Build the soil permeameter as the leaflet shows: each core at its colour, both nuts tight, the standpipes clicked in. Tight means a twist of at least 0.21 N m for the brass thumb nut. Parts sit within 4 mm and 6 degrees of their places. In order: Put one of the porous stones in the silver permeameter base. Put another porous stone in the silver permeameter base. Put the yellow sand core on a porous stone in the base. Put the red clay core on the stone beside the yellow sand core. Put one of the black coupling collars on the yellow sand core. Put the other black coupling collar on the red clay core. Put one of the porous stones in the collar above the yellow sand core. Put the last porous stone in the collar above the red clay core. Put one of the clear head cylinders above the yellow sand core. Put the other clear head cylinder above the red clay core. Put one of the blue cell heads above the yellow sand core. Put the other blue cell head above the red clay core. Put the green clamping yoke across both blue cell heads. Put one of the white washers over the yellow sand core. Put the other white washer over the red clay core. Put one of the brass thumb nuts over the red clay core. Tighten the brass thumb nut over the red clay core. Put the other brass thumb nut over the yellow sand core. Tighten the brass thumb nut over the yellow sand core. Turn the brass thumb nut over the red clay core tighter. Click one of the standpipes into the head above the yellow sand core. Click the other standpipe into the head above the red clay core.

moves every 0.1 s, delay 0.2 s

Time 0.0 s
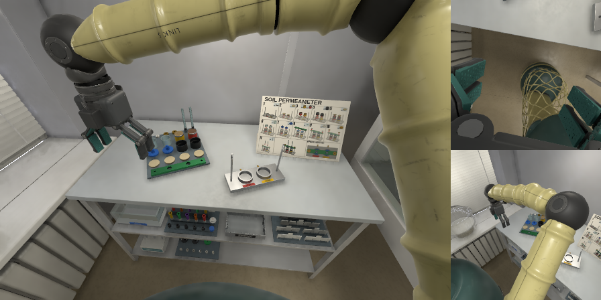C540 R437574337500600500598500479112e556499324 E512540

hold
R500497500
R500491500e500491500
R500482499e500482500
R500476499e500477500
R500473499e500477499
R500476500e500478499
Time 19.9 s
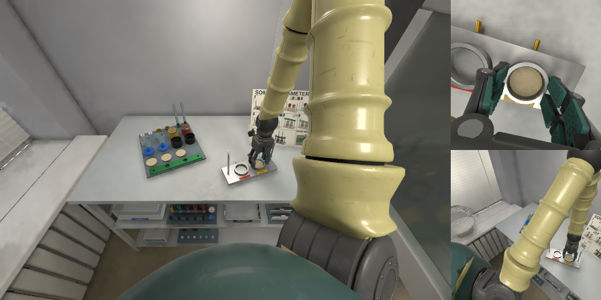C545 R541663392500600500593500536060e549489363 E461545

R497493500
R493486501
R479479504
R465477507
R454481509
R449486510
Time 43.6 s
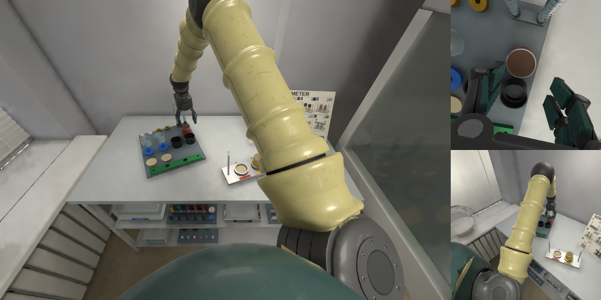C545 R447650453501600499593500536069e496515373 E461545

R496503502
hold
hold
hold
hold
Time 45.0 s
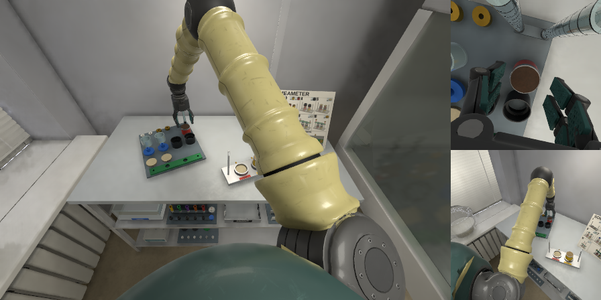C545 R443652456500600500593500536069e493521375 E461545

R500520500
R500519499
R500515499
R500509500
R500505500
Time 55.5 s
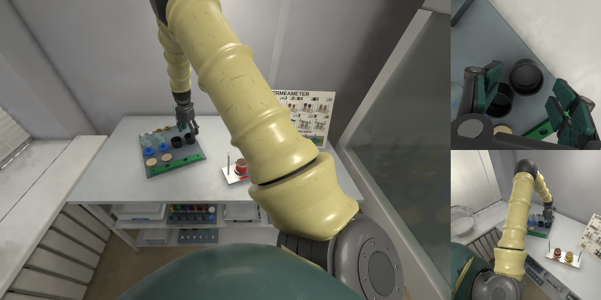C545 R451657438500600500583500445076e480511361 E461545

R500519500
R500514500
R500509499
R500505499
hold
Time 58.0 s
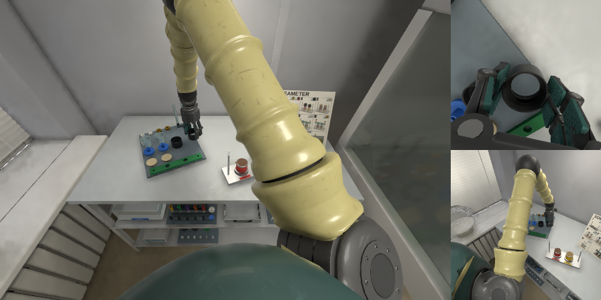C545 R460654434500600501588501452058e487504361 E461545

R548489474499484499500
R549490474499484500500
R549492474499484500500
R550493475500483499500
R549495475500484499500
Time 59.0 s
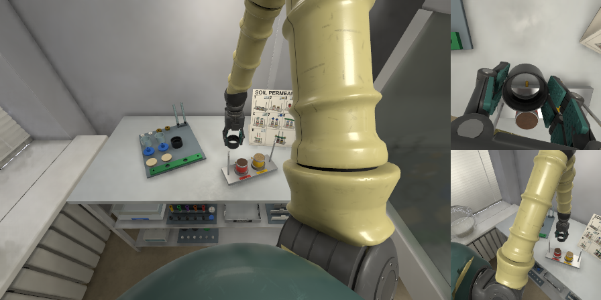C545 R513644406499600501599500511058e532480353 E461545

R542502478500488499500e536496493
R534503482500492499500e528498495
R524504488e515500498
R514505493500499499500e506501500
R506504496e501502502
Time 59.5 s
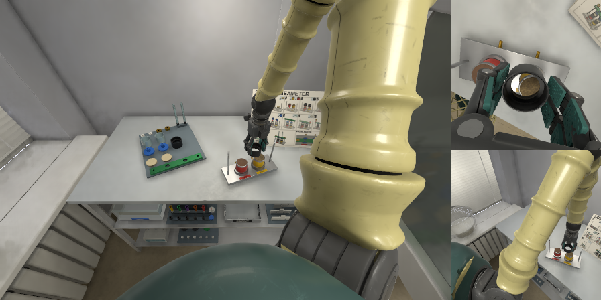C545 R536644394499600500594500535058e553477349 E461545

R503502498e499501502
Re499501501
R500500500
hold
hold
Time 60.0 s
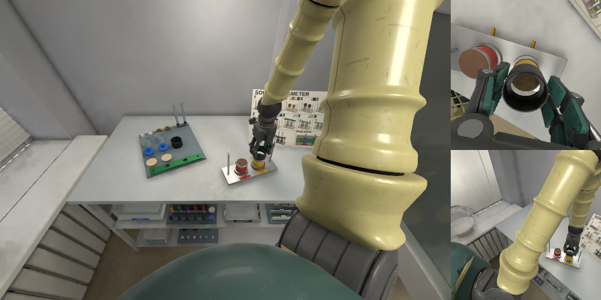C545 R541646392500600500593500536058e555477349 E461545

R500500500
R500502499
R501504499
R500505500
R500505500
R500504500
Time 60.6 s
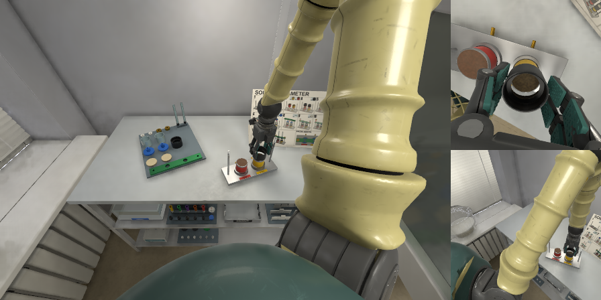C545 R541647392500600500593500536058e555478350 E461545

R500504499
R499504499
R499505500
R500505500
R500505499
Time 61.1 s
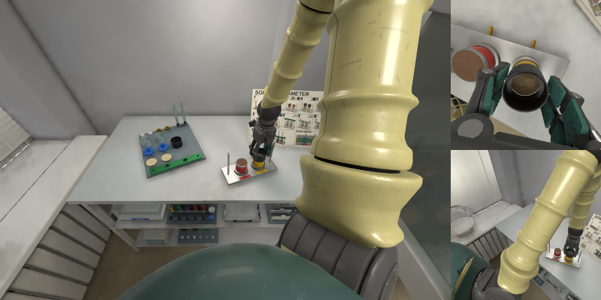C545 R541650392500600500593500536058e554480353 E461545

R500505499
R500504500
R499502500
R499501499500500500514
R500500499500500500510
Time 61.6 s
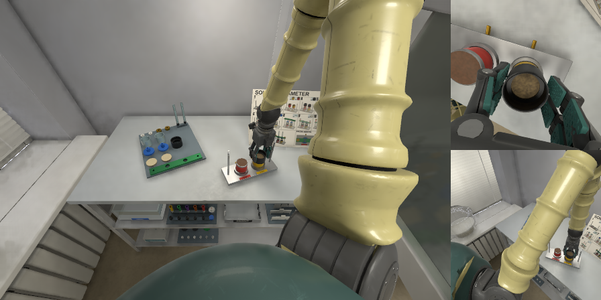C545 R541653392500600500593500536058e553482355 E461545

hold
R500500500
hold
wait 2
R499492499
R498485500
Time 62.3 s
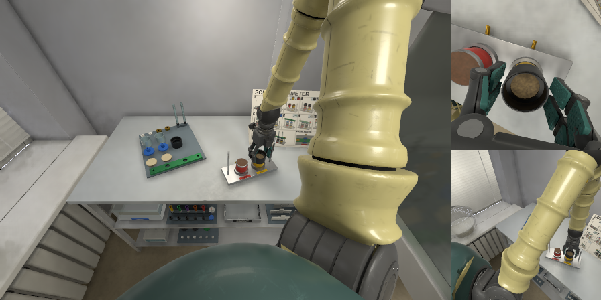C545 R541653392500600500593500536068e553482355 E461545

R489478503500501500500
R478474507500503500500
R465476512500506500500
R456482516500510500508
R451488518500512500500
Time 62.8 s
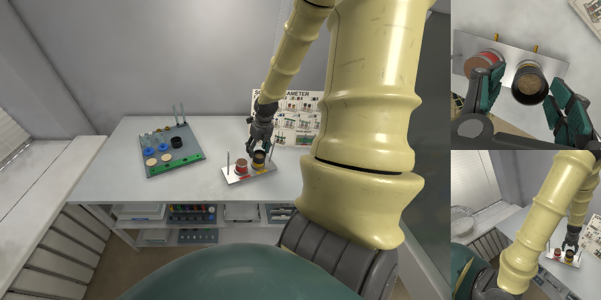C545 R536645394500600500594500534068e551476349 E461545

R450491518500512501500
R450494517500512501500
R450496517500512501500
R449498518500512500500
R449499518500512500500
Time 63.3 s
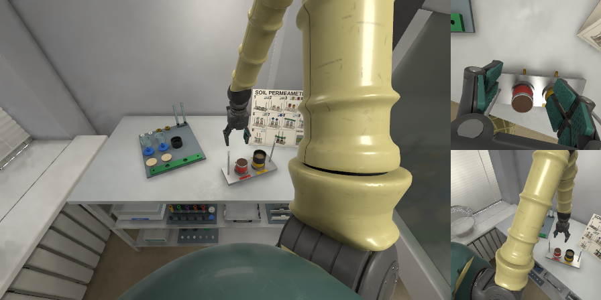C545 R511638403500600500599500514076e532475348 E461545

R449501518500512501500
R451502518500512501500
R451503518500513501500
R450505518501512501500
R450506518501512500500
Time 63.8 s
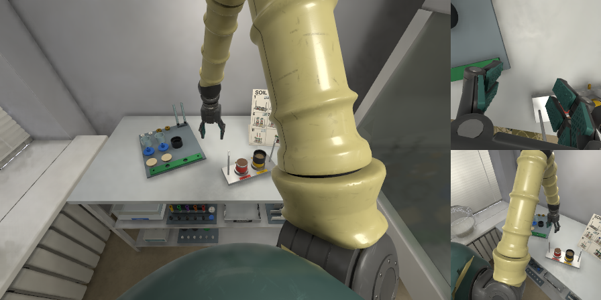C545 R483638413501600500600499490076e509481350 E461545

R451507517500512500500
R451510517500512501500
R452513518501512501500
R454516517501512501500
R457518515501510501500
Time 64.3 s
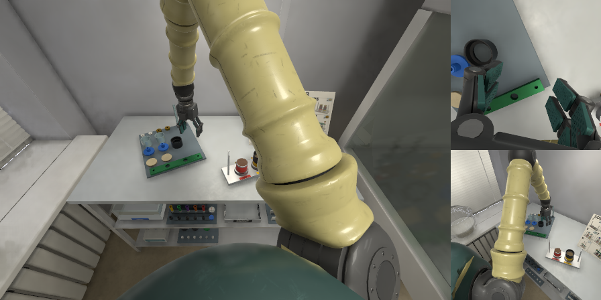C545 R456642422501600499595499468076e487493351 E461545

R466520512501507500500
R477521509500504500500
R488517506500502501500
R496511503501501501500
R500505500
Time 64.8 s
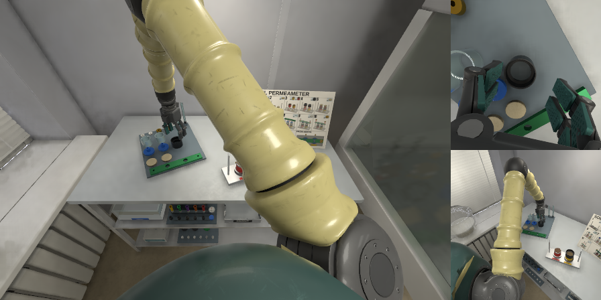C545 R435652429501600499588499453076e471509354 E461545

R500501499
hold
hold
R501504500
R500508500
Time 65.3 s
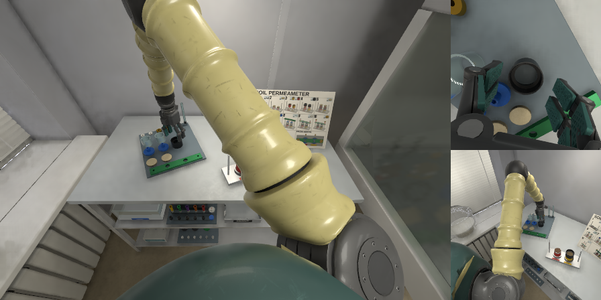C545 R434656430500600500588500452076e470511355 E461545

R500515500
R500519500
R500518500
R500514500
R500509500
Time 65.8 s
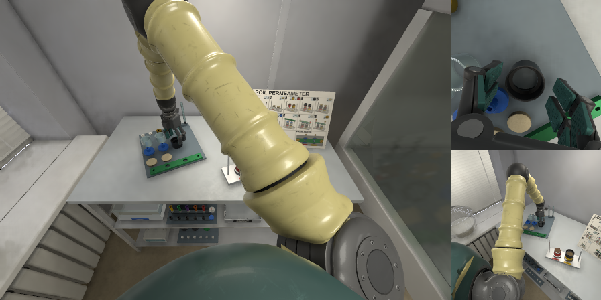C545 R434662430500600500588500452076e469515357 E461545

R500505500
hold
hold
R500500499500500500460
R500500499500500500460
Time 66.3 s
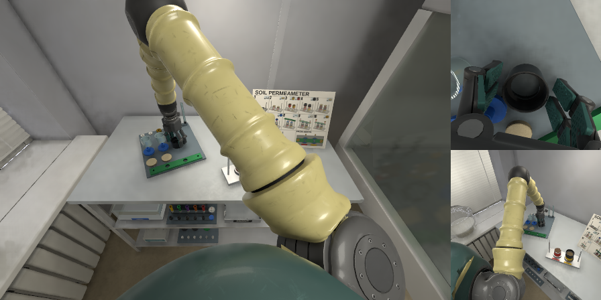C545 R434666430500600500588500452076e468518358 E461545

R500500500500500500460
R500499500500500500460
R500499500500500500490
R500500499500500500490
R500500499500500500490
hold
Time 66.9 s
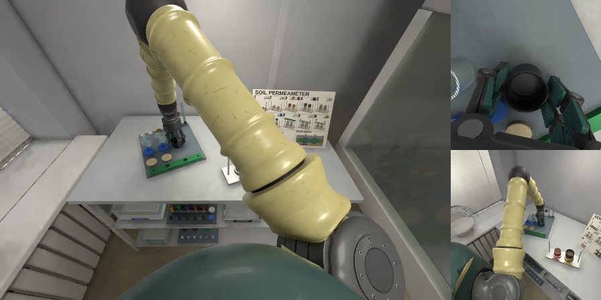C545 R434666430500600500588500452058e468518358 E461545

hold
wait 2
R500492500
R502484499
R509473494500498500500
R519465489500495500500
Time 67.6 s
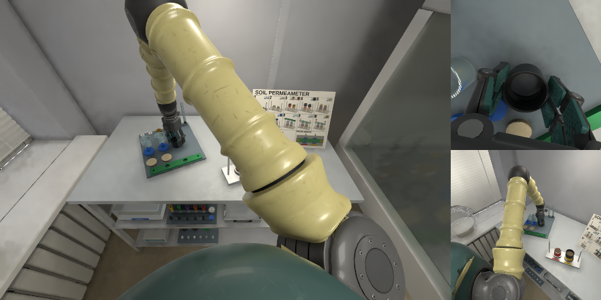C545 R434664430500600500588500452058e469517358 E461545

R529463484500491500500
R535466480499488500500
R538471479499487499500
R540473478499487499500
R541475477500487499500
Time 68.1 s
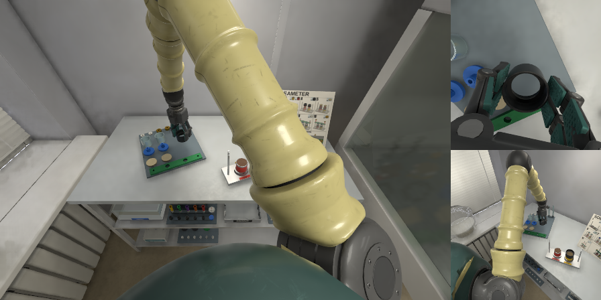C545 R448647423499600501594501466058e480500353 E461545

R542476477500486499500
R543478476499486499500
R543480476499487500500e544473489
R544482476499487500500e545475488
R544483476499486499500e541477486
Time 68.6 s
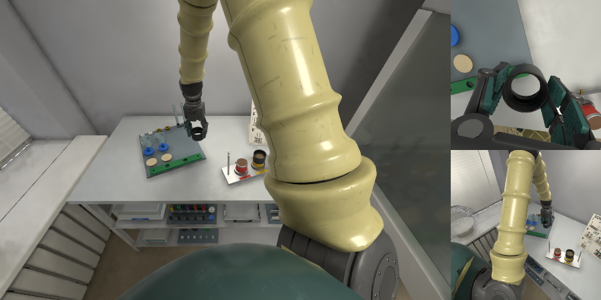C545 R471634410500600501600500490058e500482345 E461545

R544484476500486499500
R545485475500487499500
R546487474499487499500
R546490475499487499500
R546495476500487499500
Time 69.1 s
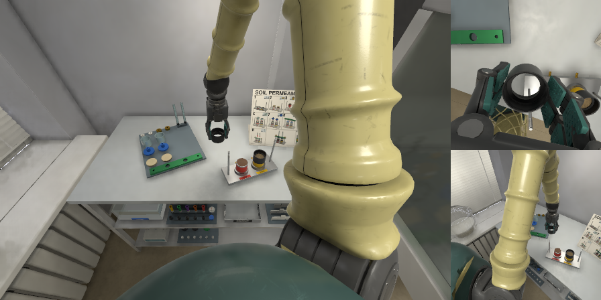C545 R493626399499600501599501513058e524469337 E461545

R544499476500488499500
R536507480500491499500
R527516485500495499500
R515527492
R506535497
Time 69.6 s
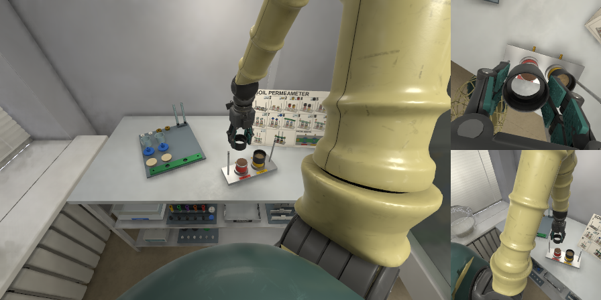C545 R517625385499600501594500535058e543463331 E461545

R501537500
R500532500500499500500
R500522499
R500514499
R500508499
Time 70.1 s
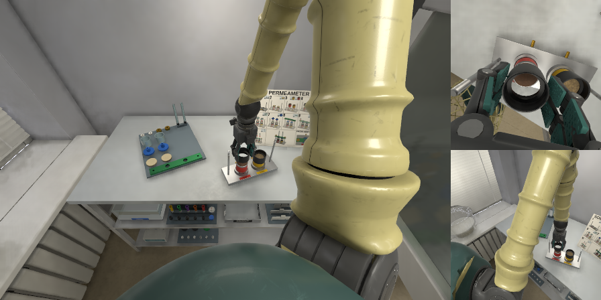C545 R520643384500600500593500537058e538472344 E461545

R499504499
hold
R500500500
hold
hold
hold
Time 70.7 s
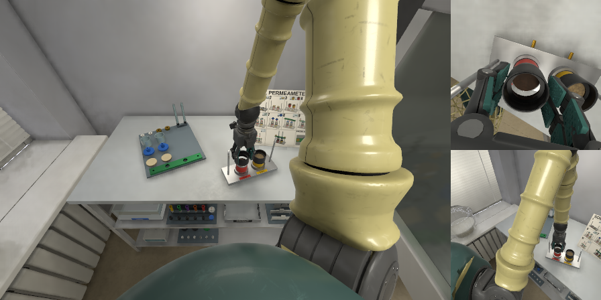C545 R520646384500600500593500537058e536475348 E461545

R500501500
R500504500
R500505500
R499505499
R499504499
R500504499
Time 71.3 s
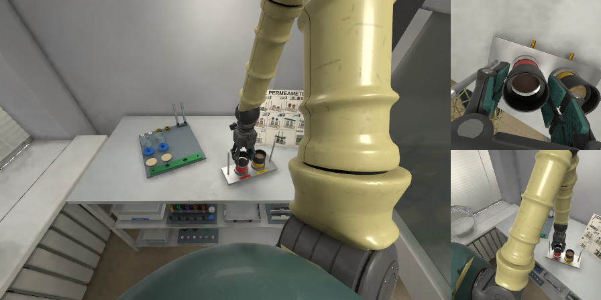C545 R520648384500600500593500537058e536476349 E461545

R500505500
R500506500
R500505500
R500504499
R500504499
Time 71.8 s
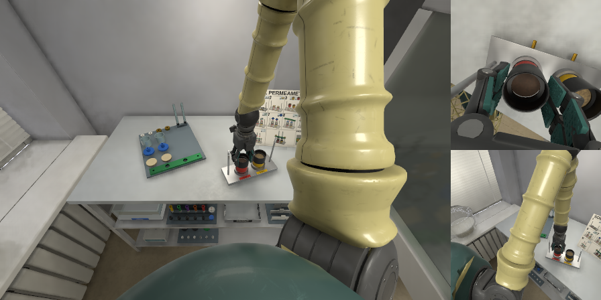C545 R520651384500600500593500537058e535478352 E461545

R500505499
hold
R500501500500501500515
R500499500500501500510
hold
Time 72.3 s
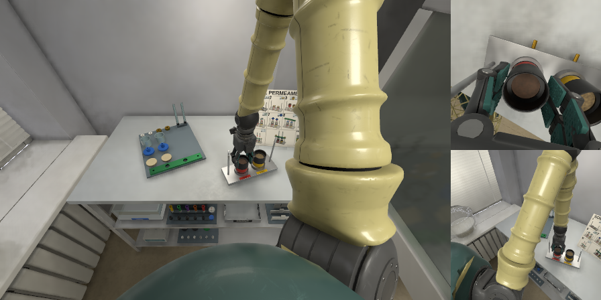C545 R520653384500600500593500537058e534480354 E461545

hold
hold
hold
R499492499
R499482499
R500468499
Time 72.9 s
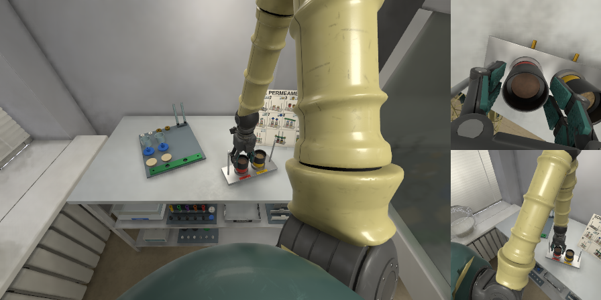C545 R520653384500600500593500536068e534480354 E461545

R499455500
R495448500e522470458
R490450501
R477460506
R463471509500499500492
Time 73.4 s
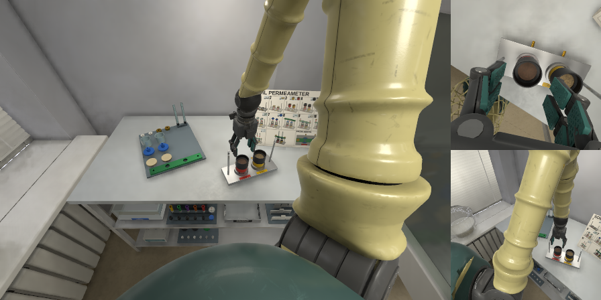C545 R519632384500600500593500536068e541468338 E461545

R452486511
R447496512
R446505512
R446510512
R447514512
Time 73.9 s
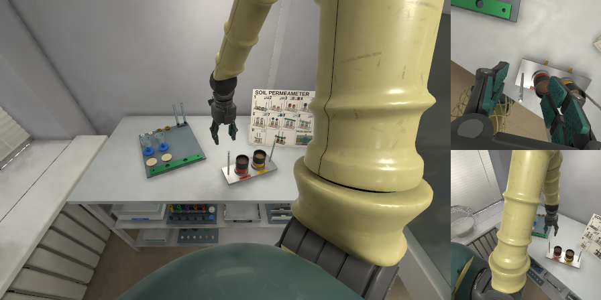C545 R497622389500600500593499536060e533464331 E461545

R447516512
R448519511
R449521511
R449523511
R450524511
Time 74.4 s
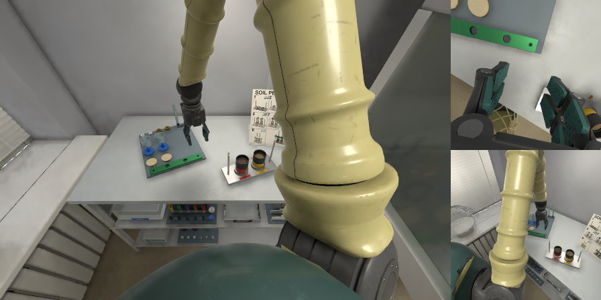C545 R468630395501600500593499537060e511473339 E461545

R450526511
R451527511
R453529511
R456530510
R464528508
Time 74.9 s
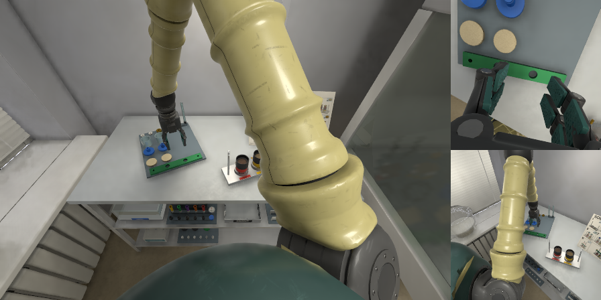C545 R441644401501600500593500537060e490487347 E461545

R472525506
R483518504
R492512502
R497506501
R499502500
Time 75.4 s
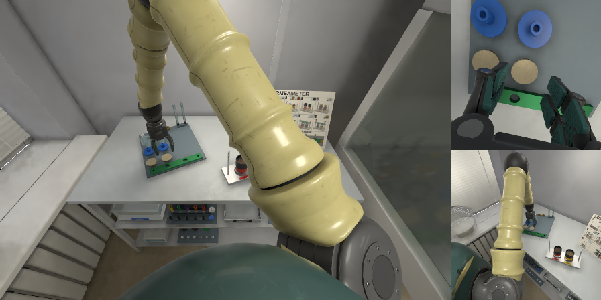C545 R426656405500600500593500537060e476502351 E461545

hold
hold
R500504500
R500509500
R500516500
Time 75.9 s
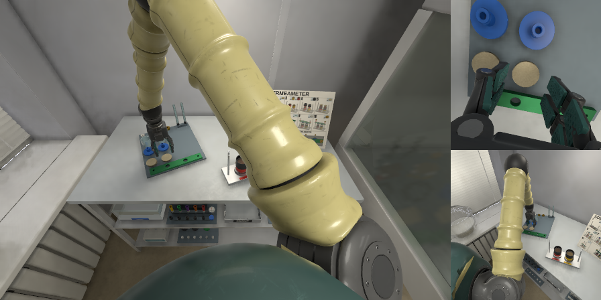C545 R425658405500600500593500537060e475503352 E461545

R500521499
R500520499500501500500
R500516500
R500510500
R500505500
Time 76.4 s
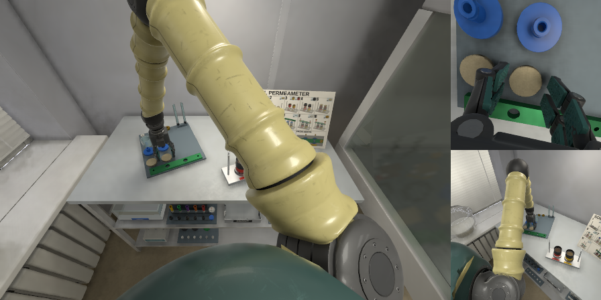C545 R425667405500600500593500536060e472509355 E461545

R500502499
R500501499
hold
R500500500500500500460
R500500500500500500460
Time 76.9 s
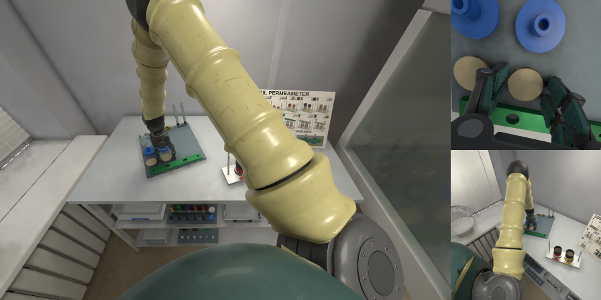C545 R425669405500600500593500536060e471511356 E461545

R500500500500500500460
R500500500500500500490
R500500500500500500490
R500500500500500500490
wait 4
R500493499
R501485499
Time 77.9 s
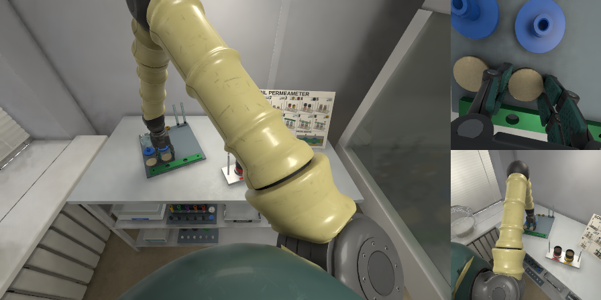C545 R425669405500600500593500536050e472511356 E461545

R510476498
R522471497e522474495
R535472496e530471497
R544476495e533472497
R549481495e534474498
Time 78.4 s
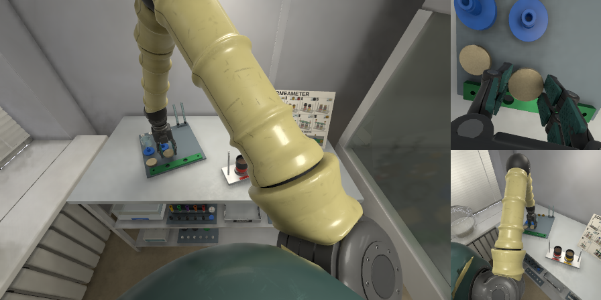C545 R432659404499600500593501536050e477503354 E461545

R550484494e533477498
R551487494e533479498
R551489494e533481498
R551490494e534483498
R551490494e534484498
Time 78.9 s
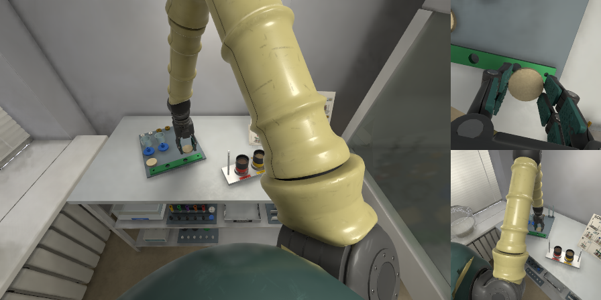C545 R459649401499600500593501536050e496489352 E461545

R552491493e534485497
R553492494e534486497
R552494494e534489497
R551494494e534490496
R552495494e534490496
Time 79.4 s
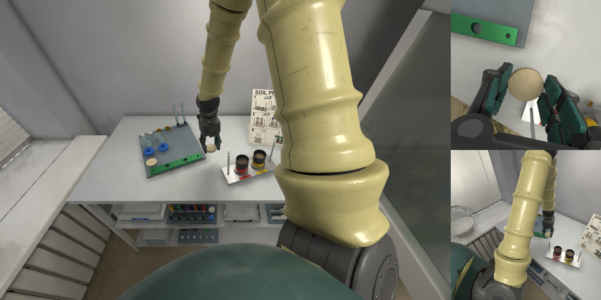C545 R487645398499600500593501536050e515481351 E461545

R553495494e534491496
R552496494e534493495
R551497494e534494494
R550498495
R549499495
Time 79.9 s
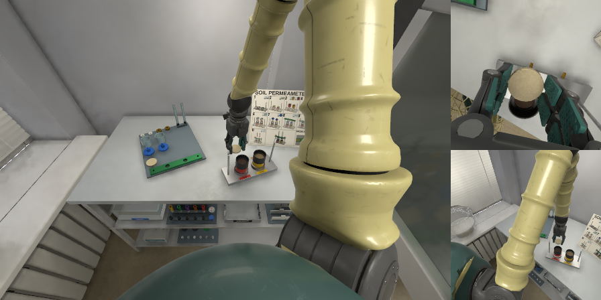C545 R515642395499600500593501536050e536476349 E461545

R542501495
R534502496
R522503498
R514503499
R507502499
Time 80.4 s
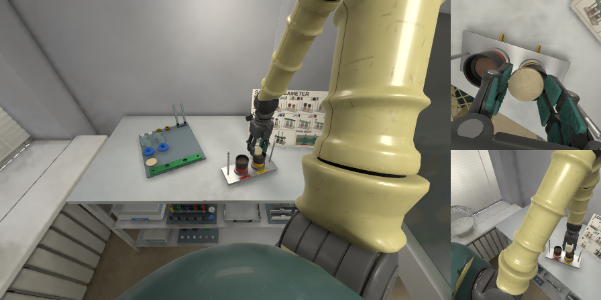C545 R538643392499600500593501536050e553475347 E461545

R503502500
hold
hold
hold
hold
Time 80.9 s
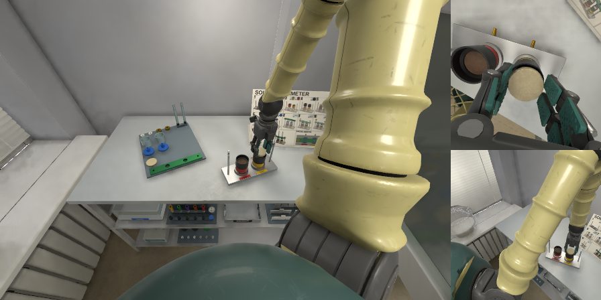C545 R541644392500600500593500536050e555476347 E461545

hold
hold
R499499500
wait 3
R500501499
R500503499
R500504499
R500505499
R500505499
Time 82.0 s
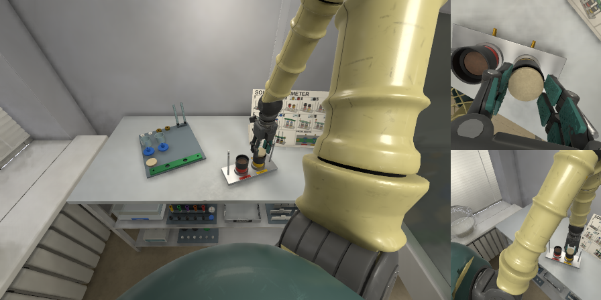C545 R541644392500600500593500536050e555476348 E461545

R500505499
R500504500
hold
R499500500500499500515
R499500499500499500510
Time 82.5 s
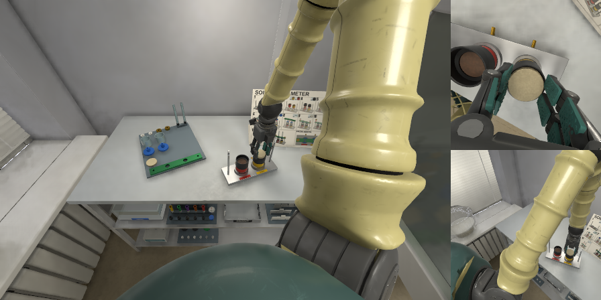C545 R541647392500600500593500536050e554478350 E461545

R500500499500500500500
hold
hold
hold
R498492500
